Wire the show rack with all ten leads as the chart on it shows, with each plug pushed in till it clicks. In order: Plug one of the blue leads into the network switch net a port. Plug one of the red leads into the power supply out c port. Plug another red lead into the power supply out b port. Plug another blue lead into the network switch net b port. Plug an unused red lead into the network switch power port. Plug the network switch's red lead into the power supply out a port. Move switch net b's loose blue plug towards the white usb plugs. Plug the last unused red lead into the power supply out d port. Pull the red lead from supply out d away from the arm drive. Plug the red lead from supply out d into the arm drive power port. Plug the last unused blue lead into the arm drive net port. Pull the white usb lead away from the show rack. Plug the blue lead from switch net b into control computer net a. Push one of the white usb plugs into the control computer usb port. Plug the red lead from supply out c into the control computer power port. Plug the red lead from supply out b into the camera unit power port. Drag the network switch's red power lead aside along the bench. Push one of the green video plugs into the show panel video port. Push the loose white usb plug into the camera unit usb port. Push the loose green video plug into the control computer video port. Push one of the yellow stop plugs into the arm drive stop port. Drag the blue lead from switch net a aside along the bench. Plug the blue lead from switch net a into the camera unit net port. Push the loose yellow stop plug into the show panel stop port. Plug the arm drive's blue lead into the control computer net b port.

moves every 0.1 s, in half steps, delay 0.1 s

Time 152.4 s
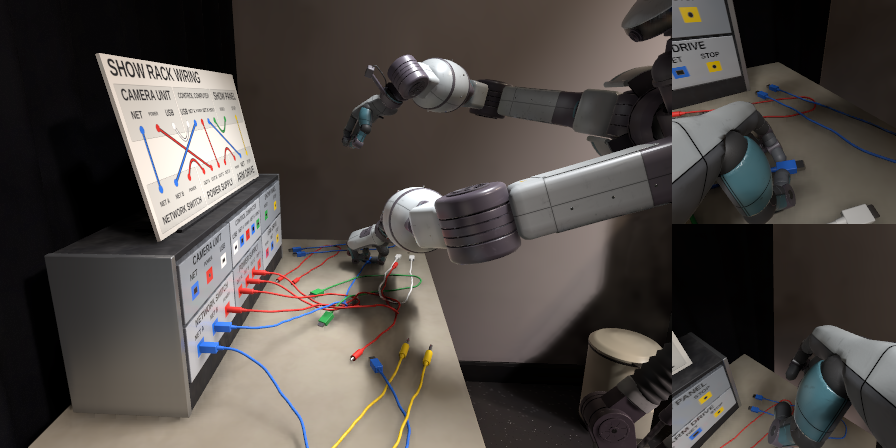C515 R508535580455588488475500597021t524529634i525587635m509554592e624502635 L524620576515588546595500468002t524459633i527429636m509444578e556549430

Lt500501500i500499500
Lt500502500i500498500
Lt500506501i499492499m500501503
Lt500511501i498487498m500502508
Lt500513500i498488499m500502509
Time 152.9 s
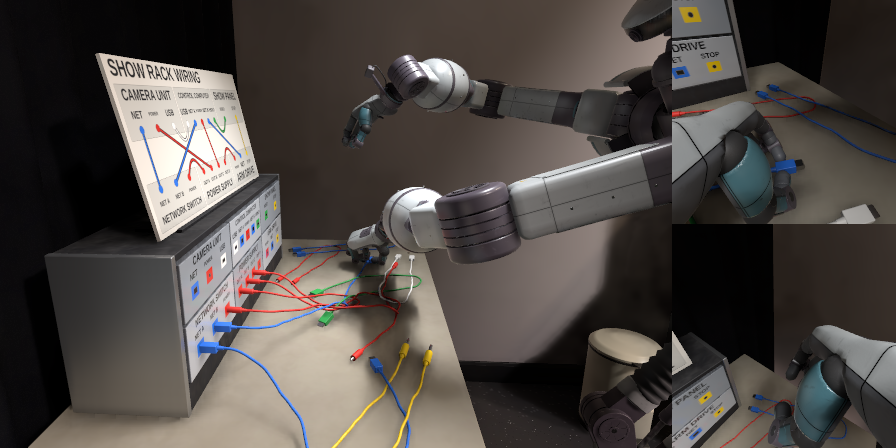C515 R508535580455588488475500597021t524529634i525587635m509554592e624502635 L524620576515588546595500468008t524462633i527425636m509444578e556549430

Lt500512500i499494500m500502509
Lm500500507
Lt501504500i500501500m500500505
Lt500501500m500499504
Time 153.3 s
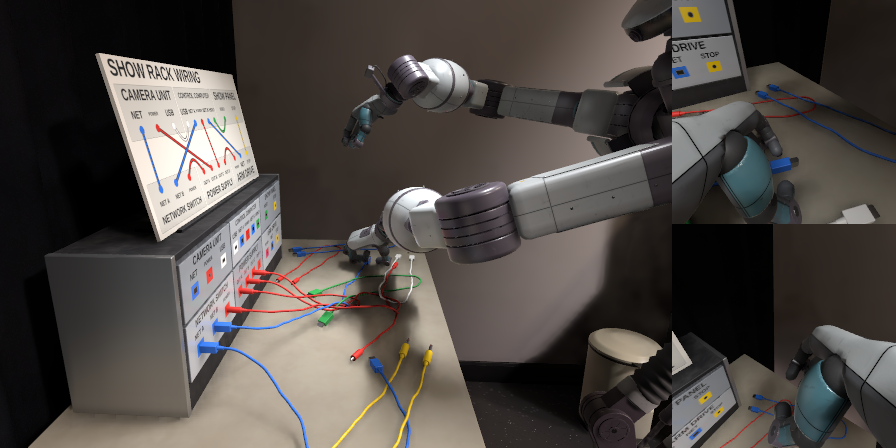C515 R508535580455588488475500597021t524529634i525587635m509554592e624502635 L524620576515588546595500468026t524476633i525414635m509446590e556549430

Lt500495500
Lm500500501
hold
Lt500495500
